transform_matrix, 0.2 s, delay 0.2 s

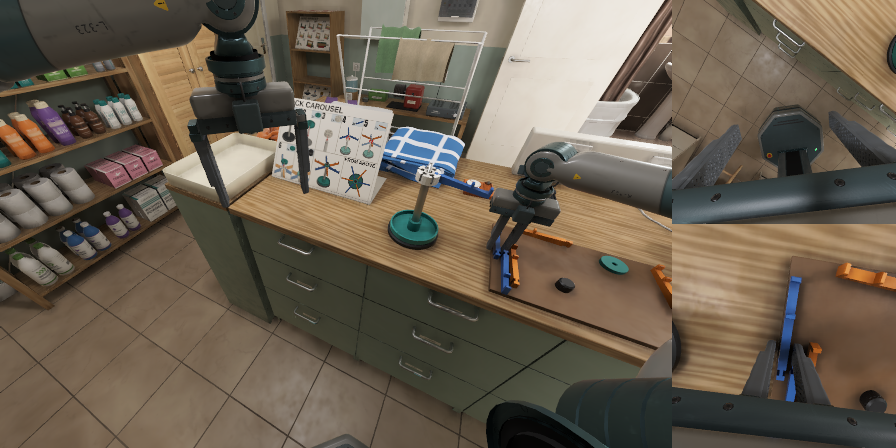R 453 -596 26, 0 -1 -100, -69 -73 1, 25. L 522 -17 285, 0 0 -100, 0 -100 0, 128. Base. Camera 134 -28 541, 71 -22 -67, -30 -96 0
right matrix: 0.726 -0.688 -0.002 0.453 -0.688 -0.726 -0.006 -0.596 0.003 0.006 -1.000 0.026; gripper: 0.025
left matrix: 1.000 0.000 -0.001 0.522 0.000 -1.000 0.002 -0.017 -0.001 -0.002 -1.000 0.285; gripper: 0.128
base: 0.000 0.000 0.000

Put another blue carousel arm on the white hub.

right matrix: 0.726 -0.688 -0.001 0.452 -0.688 -0.726 0.004 -0.596 -0.003 -0.002 -1.000 0.025; gripper: 0.006
left matrix: 1.000 0.000 -0.001 0.522 0.000 -1.000 0.003 -0.017 -0.001 -0.003 -1.000 0.285
